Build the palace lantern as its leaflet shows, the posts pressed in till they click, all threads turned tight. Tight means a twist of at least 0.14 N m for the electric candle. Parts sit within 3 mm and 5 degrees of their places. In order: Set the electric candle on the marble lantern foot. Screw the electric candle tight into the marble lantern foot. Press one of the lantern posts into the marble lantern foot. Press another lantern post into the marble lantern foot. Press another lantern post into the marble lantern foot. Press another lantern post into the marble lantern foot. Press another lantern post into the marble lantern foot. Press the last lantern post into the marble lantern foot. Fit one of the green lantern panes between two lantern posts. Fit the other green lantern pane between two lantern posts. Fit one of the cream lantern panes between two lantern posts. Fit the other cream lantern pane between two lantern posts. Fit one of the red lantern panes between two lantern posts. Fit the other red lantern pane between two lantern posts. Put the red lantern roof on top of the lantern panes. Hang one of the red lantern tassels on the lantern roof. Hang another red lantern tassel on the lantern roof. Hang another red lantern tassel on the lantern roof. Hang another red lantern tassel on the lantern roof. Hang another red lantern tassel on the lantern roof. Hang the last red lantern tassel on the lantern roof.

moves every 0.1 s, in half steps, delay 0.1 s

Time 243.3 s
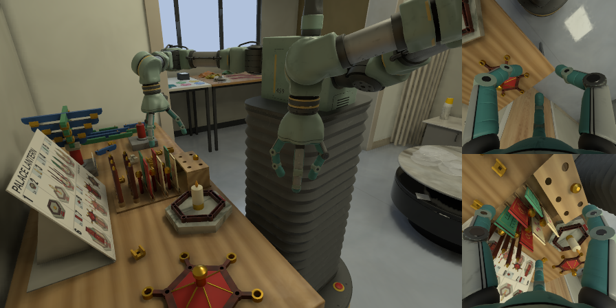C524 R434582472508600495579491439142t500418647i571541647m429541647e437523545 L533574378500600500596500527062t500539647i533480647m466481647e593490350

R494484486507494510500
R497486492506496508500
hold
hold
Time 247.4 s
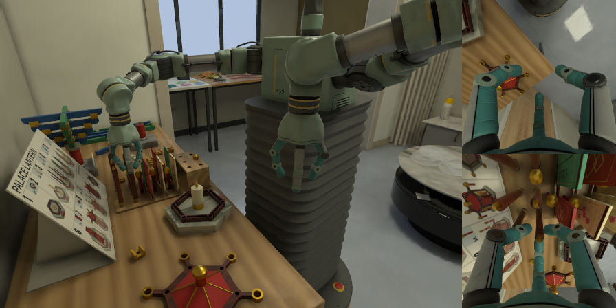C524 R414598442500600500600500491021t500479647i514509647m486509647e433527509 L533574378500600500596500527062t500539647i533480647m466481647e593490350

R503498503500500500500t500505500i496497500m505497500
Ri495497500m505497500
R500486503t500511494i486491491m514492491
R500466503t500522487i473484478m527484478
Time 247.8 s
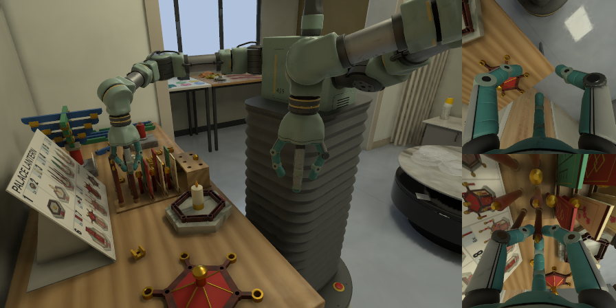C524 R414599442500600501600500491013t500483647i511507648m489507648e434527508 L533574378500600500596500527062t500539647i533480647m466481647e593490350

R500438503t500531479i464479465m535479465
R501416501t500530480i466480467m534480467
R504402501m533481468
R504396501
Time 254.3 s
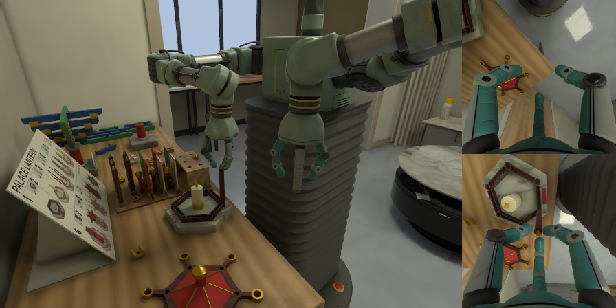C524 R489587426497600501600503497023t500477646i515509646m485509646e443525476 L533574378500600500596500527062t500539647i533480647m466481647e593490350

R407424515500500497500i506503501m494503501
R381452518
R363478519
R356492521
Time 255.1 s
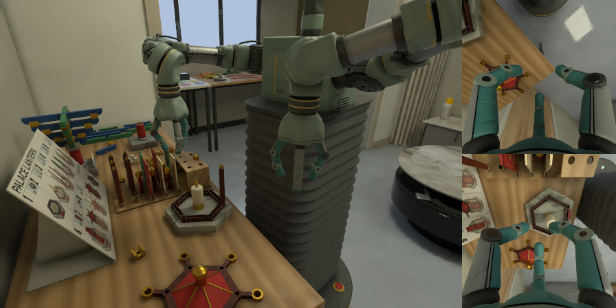C524 R452576430499600501600501497039t500473646i524513647m476514647e436513497 L533574378500600500596500527062t500539647i533480647m466481647e593490350

R354498519
R354498519
R356498521
R356502521
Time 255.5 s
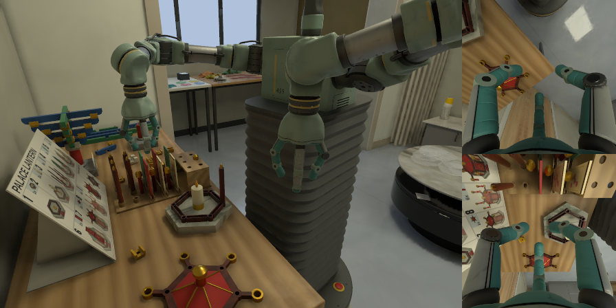C524 R429576433500600501600500497039t500473646i524513647m476514647e435513503 L533574378500600500596500527062t500539647i533480647m466481647e593490350

R363520519499500501500
R377542516
R411566513500500500500
R446574509500500500500
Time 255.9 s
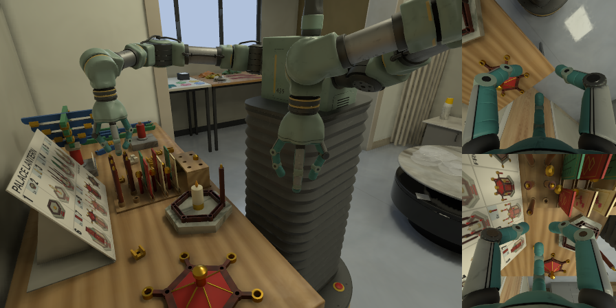C524 R408580436500600500600500497039t500473646i524513647m476514647e435514501 L533574378500600500596500527062t500539647i533480647m466481647e593490350

R479558504
hold
R501510501
hold
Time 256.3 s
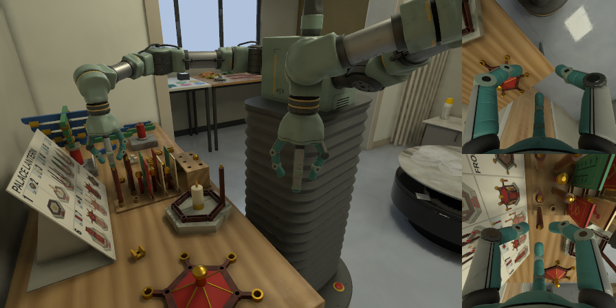C524 R403588436501600501600499497039t500473646i524513647m476514647e435521499 L533574378500600500596500527062t500539647i533480647m466481647e593490350

hold
hold
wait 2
R504496501
R506496500
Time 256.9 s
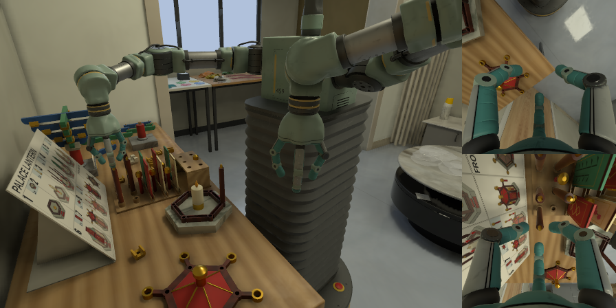C524 R403589436500600501600500497039t500473646i524513647m476514647e435521499 L533574378500600500596500527062t500539647i533480647m466481647e593490350

hold
hold
hold
hold
R503528503t500504500i496498500m504498500
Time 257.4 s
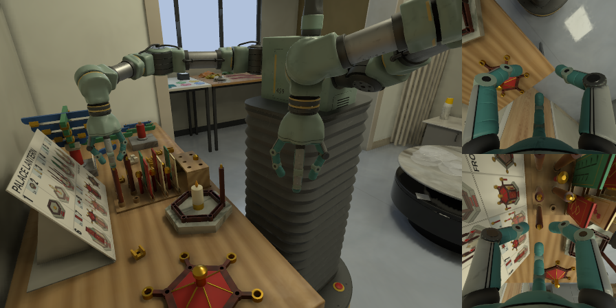C524 R403589436500600501600500497039t500473646i524513647m476514647e435521499 L533574378500600500596500527062t500539647i533480647m466481647e593490350

R503554503
R503564503t500504500i496498500m504498500
R501550501t500504500i496497500m504497500
R501526501499500501500t500504500i496497500m504497500
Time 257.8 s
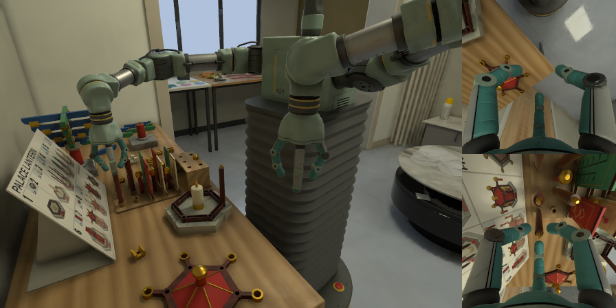C524 R403596436500600501600500497030t500477646i520511647m480512647e435525498 L533574378500600500596500527062t500539647i533480647m466481647e593490350

Rt500504500i496497500m504497500
Rt500504500i495498500m505498500
Rt500504500i495498500m505498500
Rt500504500i495498500m505498500
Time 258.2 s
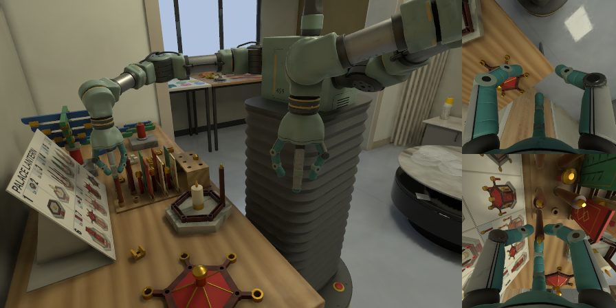C524 R403599436500600500600500497019t500482646i515508647m485509647e435527498 L533574378500600500596500527062t500539647i533480647m466481647e593490350

R503496503t500504500i495497500m505497500
R503478503t500504501i495497500m505497500
R503454503t500505497i492495495m508495495
R500428503t500517490i478487484m522487484
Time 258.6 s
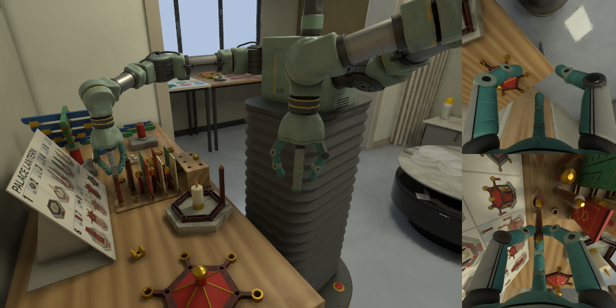C524 R403598436500600500600500497013t500485648i512507648m488507648e435527498 L533574378500600500596500527062t500539647i533480647m466481647e593490350

R500410503t500527481i467481470m533481470
R501400504t500529480i466480468m534480468
R503394503
R503386503
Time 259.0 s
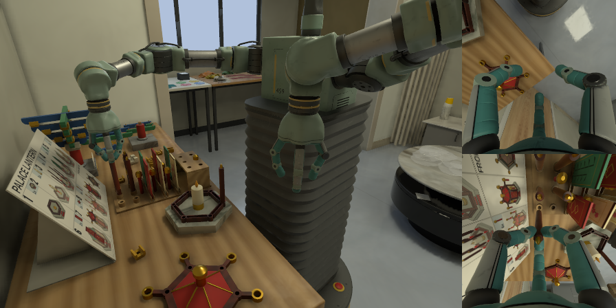C524 R403584436500600500600500497009t500487645i510506646m490506646e435519499 L533574378500600500596500527062t500539647i533480647m466481647e593490350

R510382499
R540400488
R576428480
R609462470
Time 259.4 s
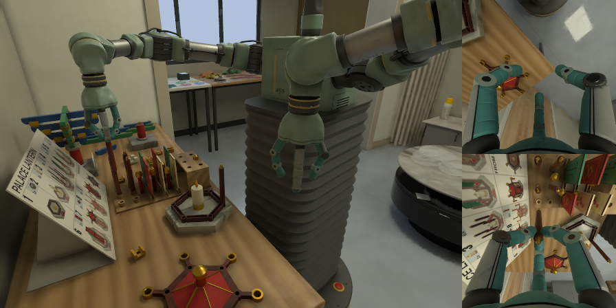C524 R406567435500600500600500497009t500487645i510506646m490506646e436509499 L533574378500600500596500527062t500539647i533480647m466481647e593490350

R627482465
R633492463
R636496463
R636498463
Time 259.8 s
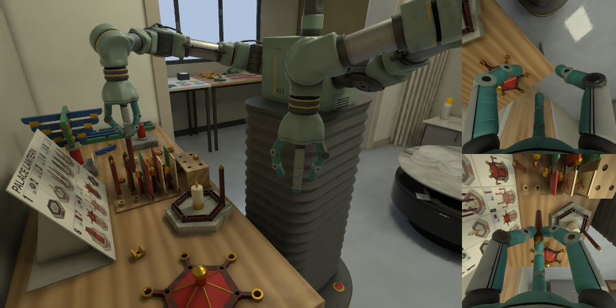C524 R425564429499600500600501497009t500487645i510506646m490506646e437506500 L533574378500600500596500527062t500539647i533480647m466481647e593490350

R636498463
R636498463
R636498463
R634500464
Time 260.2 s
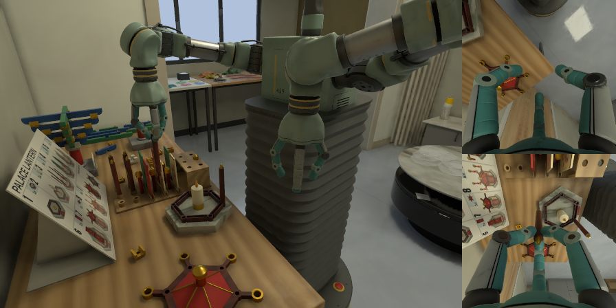C524 R446564423499600500600501497009t500487645i510506646m490506646e438506494 L533574378500600500596500527062t500539647i533480647m466481647e593490350

R631506464
R627522465
R619544468
R595574475
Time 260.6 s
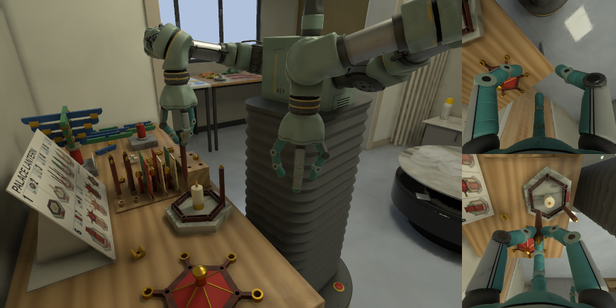C524 R466566417499600500600501497009t500487645i510506646m490506646e441507484 L533574378500600500596500527062t500539647i533480647m466481647e593490350

R566598484
R535604493499500499500
R516594499
R506562503
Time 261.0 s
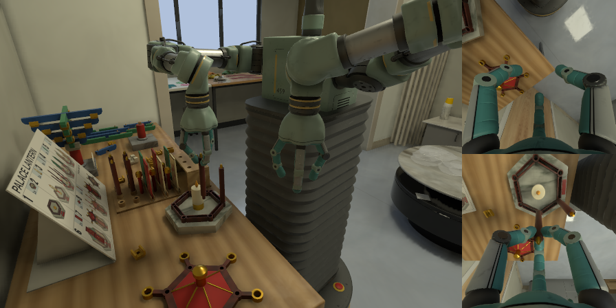C524 R477581414500600500600500497009t500487645i510506646m490506646e444516476 L533574378500600500596500527062t500539647i533480647m466481647e593490350

hold
hold
hold
R500498503
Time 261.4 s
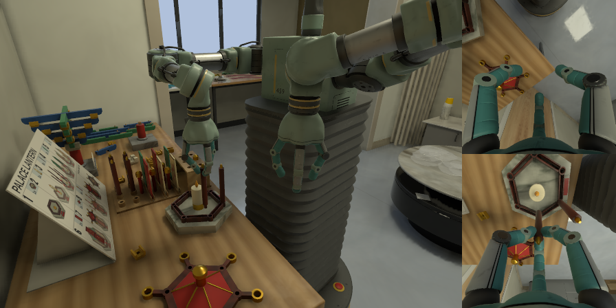C524 R477587414500600500600500497009t500487645i510506646m490506646e444522475 L533574378500600500596500527062t500539647i533480647m466481647e593490350

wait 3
R499498504
hold
hold
R507500493
R517504483
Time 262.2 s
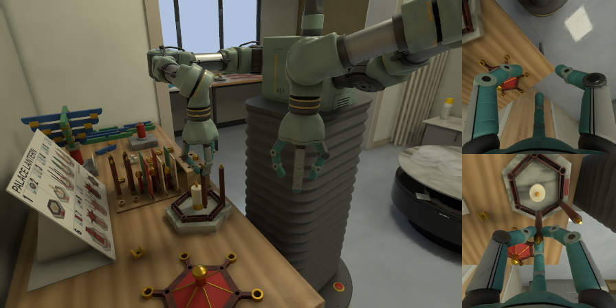C524 R477587414500600500600500497009t500487645i510506646m490506646e444522476 L533574378500600500596500527062t500539647i533480647m466481647e593490350

R522506474
R521506476
R514506483
R507508493
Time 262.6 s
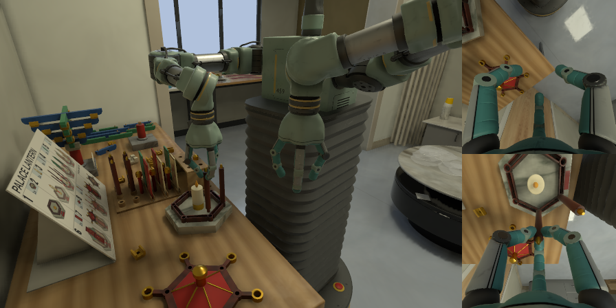C524 R480588410500600500600500497009t500487645i510506646m490506646e446523472 L533574378500600500596500527062t500539647i533480647m466481647e593490350

R503512500
R500516503
R500520503
R500524503
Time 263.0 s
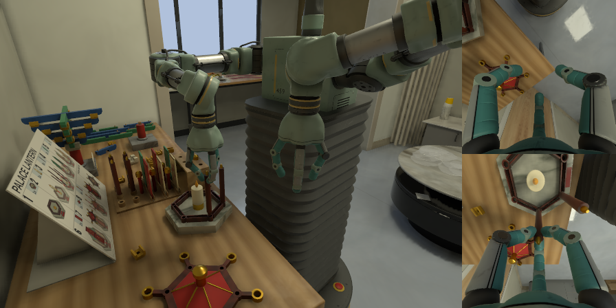C524 R480591409500600500600500497009t500487645i510506646m490506646e447524471 L533574378500600500596500527062t500539647i533480647m466481647e593490350

R501530504
R500532503
R500524503i467479469m533480470
hold
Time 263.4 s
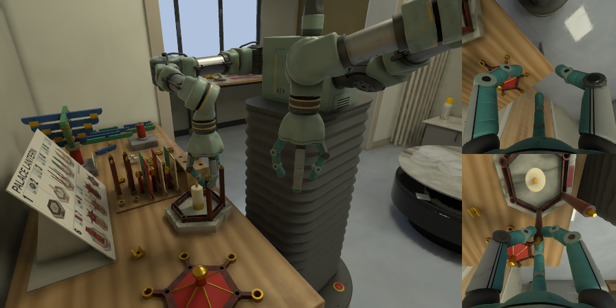C524 R480594409500600499600500497009t500487645i510506645m490506645e447527471 L534574378500600500596500527062t500539647i533480647m466481647e593490350

R499504504t500527482i467480469m533480469
R499492504
R499488504
hold
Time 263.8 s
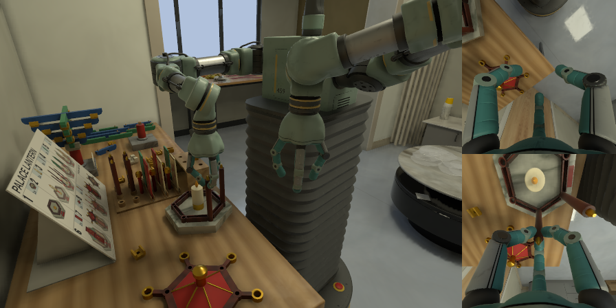C524 R481594409500600500600500497009t500487645i510506646m490506646e447527470 L533574378500600500596500527062t500539647i533480647m466481647e593490350

hold
hold
R499492504t500521487i473484478m527484478
Rt500507496i490494494m510494494
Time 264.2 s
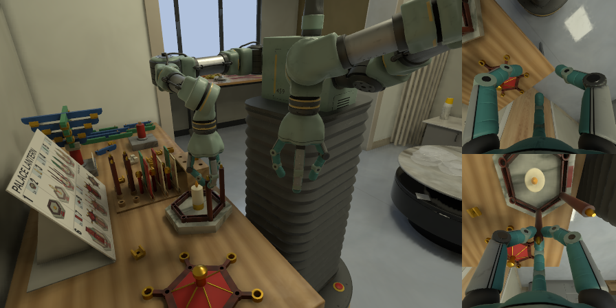C524 R481594409500600500600500497009t500487645i510506646m490506646e447527470 L533574378500600500596500527062t500539647i533480647m466481647e593490350

R499490504t500499500i501500500m499500500
R499480504t500498500i502501500m499501500
R499456504t500497500i502501500m498501500
R496430504t500496499i503501499m498501499
R477408517500502500500t500489501i512506500m489506499
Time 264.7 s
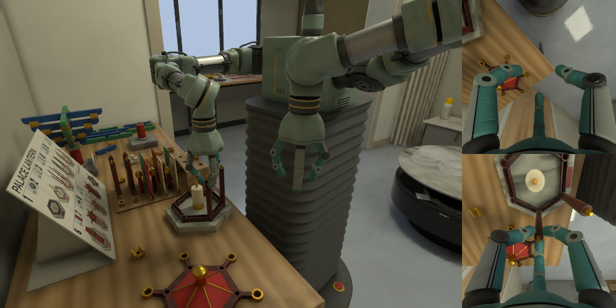C524 R480592409500600500600500497015t500484645i512508646m486509647e447525471 L533574378500600500596500527062t500539647i533480647m466481647e593490350

R455404531
R424424551500504500500i509505501m492504501
R400452567t500497501
R383478576500504500500
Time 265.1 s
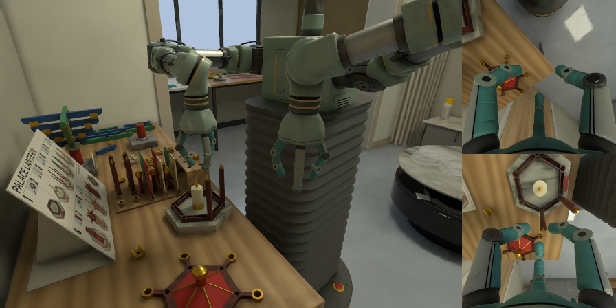C524 R475578412500600500600500496037t500474646i523513646m477514646e444516476 L534574378500600500596500527062t500539647i533480647m466481647e593490350

R377490578500504500500
R376496580500504500500
R377498578500504500500
R377498578500504500500
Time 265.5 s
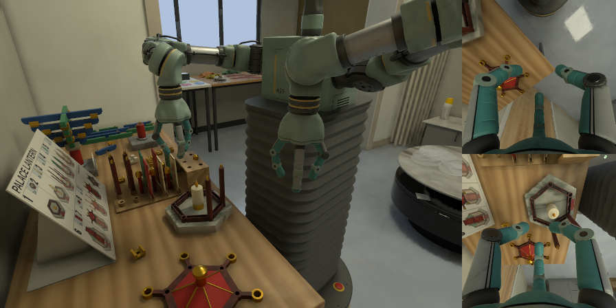C524 R456575424500600500600500494039t500473647i524514647m476514647e437513492 L533574378500600500596500527062t500539647i533480647m466481647e593490350

R377498578
R379498580501504501500
R377498581501504501500
R379500580
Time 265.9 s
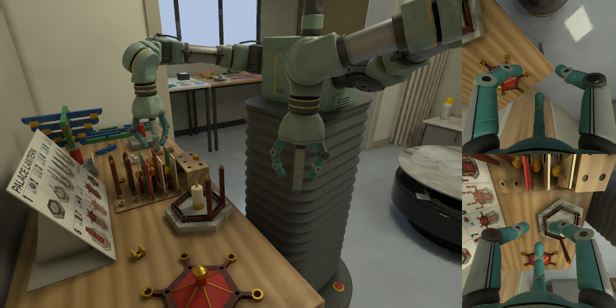C524 R436576436500600500600500492039t500473647i524514647m476514647e434513507 L533574378500600500596500527062t500539647i533480647m466481647e593490350

R379504577500504500500
R386522573500504500500
R397544567
R425566550500504503500
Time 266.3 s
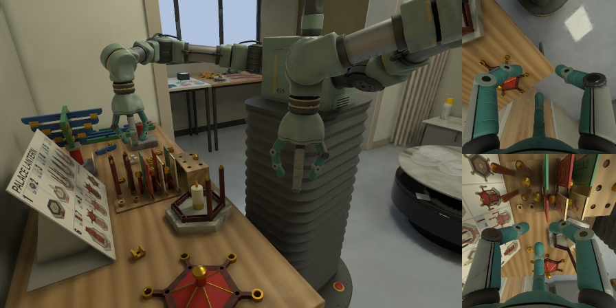C524 R417576448501600500599499490039t500473647i524514647m476514647e434513517 L533574378500600500596500527062t500539647i533480647m466481647e593490350

R455574531
R482556513
hold
R501510501
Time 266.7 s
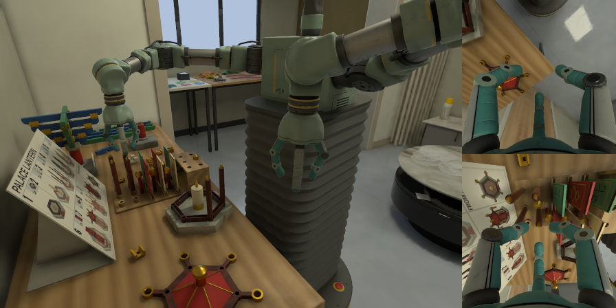C524 R407587454500600500599500488039t500473647i524514647m476514647e433519520 L533574378500600500596500527062t500539647i533480647m466481647e593490350

R504500501500500500500
hold
hold
R503526500t500506500i496497500m505497500
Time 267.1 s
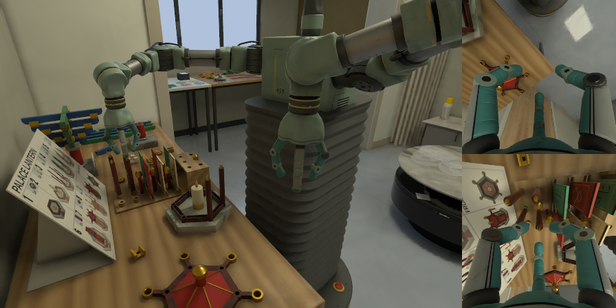C524 R407589454500600500599500488039t500473647i524514647m476514647e433520520 L533574378500600500596500527062t500539647i533480647m466481647e593490350

R504552499
R504562499t500506500i496497500m505497500
R504548499t500506500i495497500m505497500
R503526500t500505500i495498500m505497500
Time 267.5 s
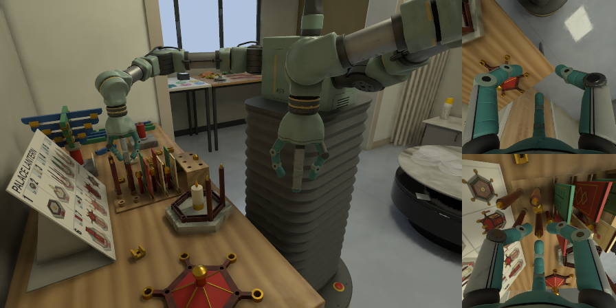C524 R407596454500600500599500488028t500479647i520511647m481511647e433524519 L533574378500600500596500527062t500539647i533480647m466481647e593490350

Rt500506500i495498500m505497500
Rt500506500i495497500m505497500
Rt500506500i495497500m505497500
R501498501t500506500i495497500m505497500
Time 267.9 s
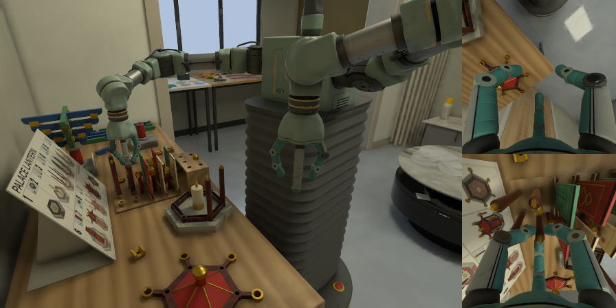C524 R408598454500600500599500488015t500486647i515509647m487508647e433526519 L533574378500600500596500527062t500539647i533480647m466481647e593490350

R501494501t500506497i493496496m507496496
R501476501t500517490i479487486m522487485
R501452501t500526481i467481472m533481471
R501424501t500529479i465479468m536480467
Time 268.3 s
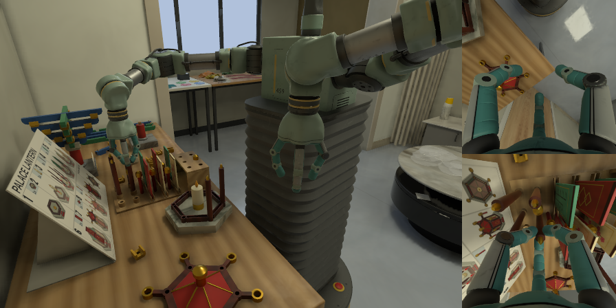C524 R407597454500600500599500488010t500489646i513508647m489506647e433525519 L533574378500600500596500527062t500539647i533480647m466481647e593490350

R501406501
R501394501t500527481m535480468
R501388501i465479468
R504378501
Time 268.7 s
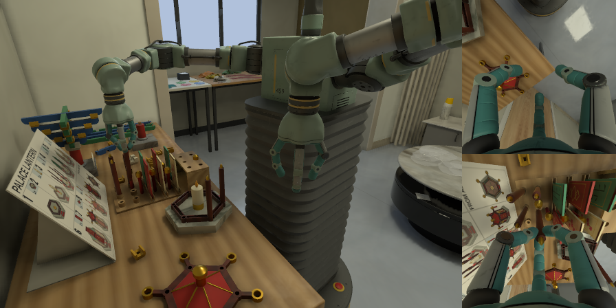C524 R407583454500600500599500488009t500490645i512508646m489507646e433518520 L533574378500600500596500527062t500539647i533480647m466481647e593490350

R510372499
R542386491500498500500
R579412483
R613448474501496499500
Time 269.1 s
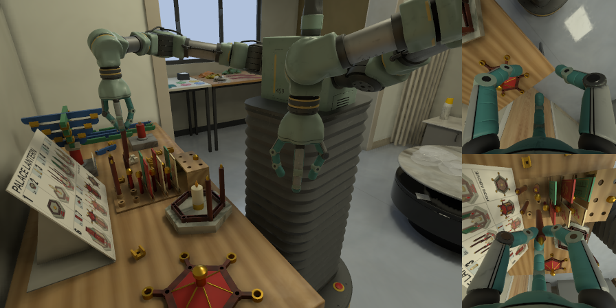C524 R410565453500600500599500488009t500490646i512508646m489506646e434508520 L533574378500600500596500527062t500539647i533480647m466481647e593490350

R631474470501496499500
R640490467501496499500
R643496467500496500500
R644500468
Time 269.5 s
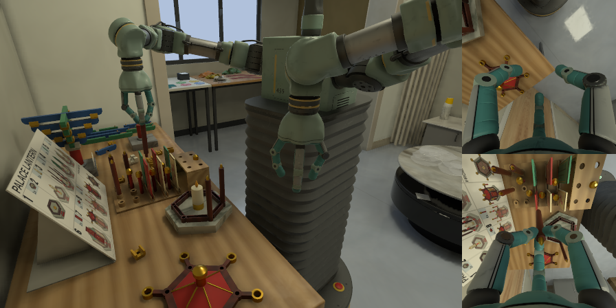C524 R430560448500600500600500491009t500490646i512508646m489506646e435504519 L533574378500600500596500527062t500539647i533480647m466481647e593490350

R643502470499496499500
R643510470
R640520470500496497500
R634540470501496499500
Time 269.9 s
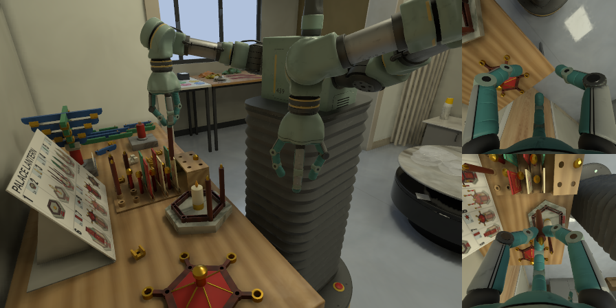C524 R452561443500600500600500492009t500490646i512508646m489506646e435505512 L533574378500600500596500527062t500539647i533480647m466481647e593490350

R623560472501496499500
R602586477500496500500
R579602483499496499500
R551608491
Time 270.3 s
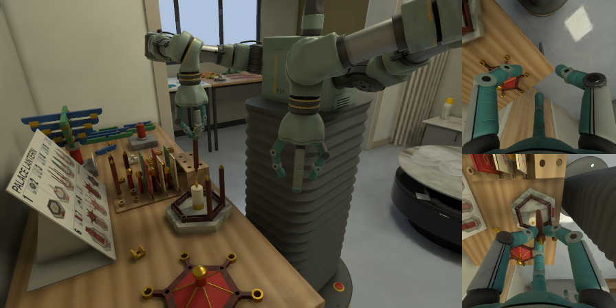C524 R471571438499600501600501494009t500490645i512508646m489506646e436510500 L533574378500600500596500527062t500539647i533480647m466481647e593490350

R531598497499496499500
R513566501
R506534503
hold
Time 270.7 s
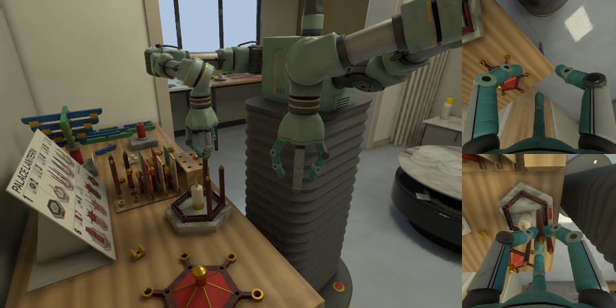C524 R476586437500600501600500496009t500490645i512508646m489506646e436521495 L533574378500600500596500527062t500539647i533480647m466481647e593490350

hold
hold
R503502514499500496500t500526482m536481468
R507506527500502492500
R511508534
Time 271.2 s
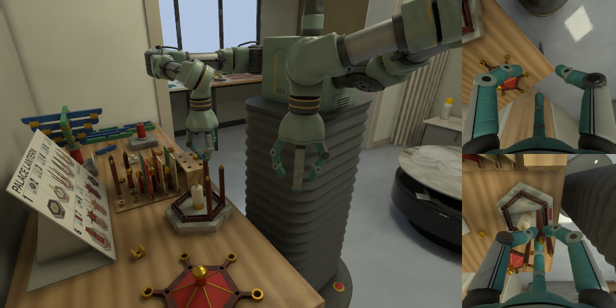C524 R476587437500600500600500496009t500490646i512508646m489507646e436523495 L533574378500600500596500527062t500539647i533480647m466481647e593490350

R513508532500500494500
R510508524
R507508513499500499500
R503512506
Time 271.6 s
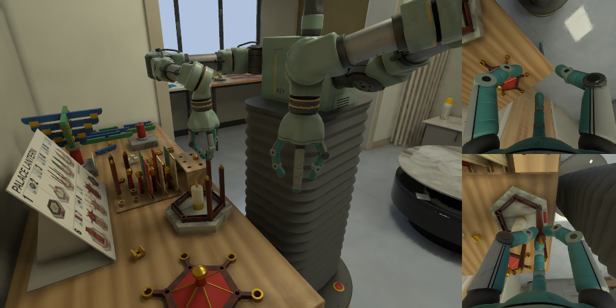C524 R478589442504600500600496496009t500490646i512508646m489507646e435525499 L533574378500600500596500527062t500539647i533480647m466481647e593490350

R500516503
R500520503
R500526503
R503530503
